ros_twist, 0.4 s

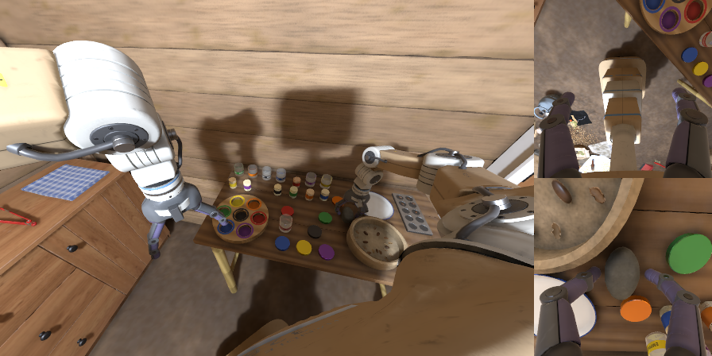R 303 -602 33, 0 0 -100, 70 72 0, 58, tips 0 -38 146, 0 37 147. L 348 -16 320, 0 0 -100, 0 -100 0, 126, tips 0 75 146, 0 -74 147. Base. Head -32 42. Camera 87 -49 676, 63 -39 -67, -53 -85 0

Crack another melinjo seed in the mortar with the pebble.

right_twist: {linear: {x: 0.000, y: 0.000, z: 0.000}, angular: {x: 0.00, y: 0.00, z: 0.00}}
right_gripper: {position: 0.047}
right_thumb: {thumb_x: 0.000, thumb_y: 0.012, thumb_z: 0.001}
right_index: {index_x: 0.000, index_y: -0.015, index_z: 0.000}
left_twist: {linear: {x: 0.000, y: 0.000, z: 0.000}, angular: {x: 0.00, y: 0.00, z: 0.00}}
left_gripper: {position: 0.126}
left_thumb: {thumb_x: 0.000, thumb_y: 0.000, thumb_z: 0.000}
left_index: {index_x: 0.000, index_y: 0.000, index_z: 0.000}
cmd_vel: {linear: {x: 0.000, y: 0.000}, angular: {z: 0.000}}
head: {pan: 0.00, tilt: 0.00}
